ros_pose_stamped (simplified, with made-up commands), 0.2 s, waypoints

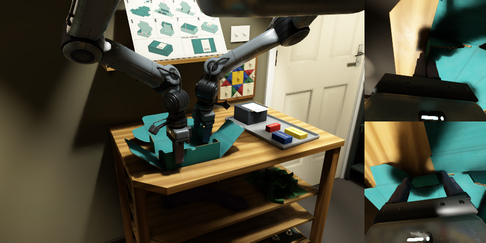R 499 -88 845, 27 -1 -96, -96 2 -27, 80. L 347 79 839, -1 0 -100, 100 -2 -1, 7. Base. Camera -427 384 1308, 86 -36 -37, -40 -92 -3
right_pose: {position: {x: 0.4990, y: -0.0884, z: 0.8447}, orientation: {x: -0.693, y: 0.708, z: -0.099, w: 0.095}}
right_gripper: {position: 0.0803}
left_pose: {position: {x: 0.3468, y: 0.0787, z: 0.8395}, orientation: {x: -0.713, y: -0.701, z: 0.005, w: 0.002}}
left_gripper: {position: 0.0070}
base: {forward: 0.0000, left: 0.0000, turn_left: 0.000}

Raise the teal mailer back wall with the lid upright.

right_pose: {position: {x: 0.4984, y: -0.0894, z: 0.8446}, orientation: {x: -0.693, y: 0.708, z: -0.099, w: 0.094}}
right_gripper: {position: 0.0563}
left_pose: {position: {x: 0.3455, y: 0.0783, z: 0.8355}, orientation: {x: -0.711, y: -0.703, z: 0.006, w: 0.004}}
left_gripper: {position: 0.0000}
base: {forward: 0.0000, left: 0.0002, turn_left: 0.000}
